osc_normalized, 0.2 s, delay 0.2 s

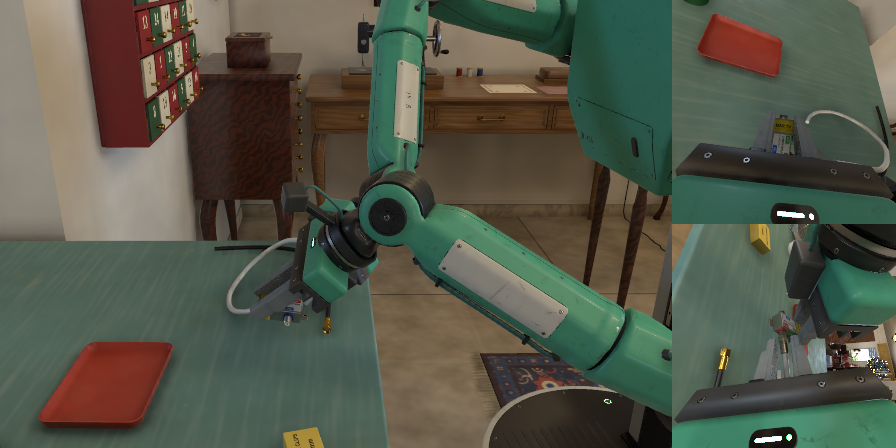R 686 230 70, 68 63 -37, 38 13 92, 19. L 732 265 76, 70 -28 -65, -18 -96 22, 24. Camera 731 940 453, -12 -92 -38, -99 13 0

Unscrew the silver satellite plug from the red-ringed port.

[-0.003, -0.001, 0.002, 0.107, 0.530, -0.109, 0.66, 0.000, 0.000, 0.000, 0.000, 0.000, 0.000, 0.99]
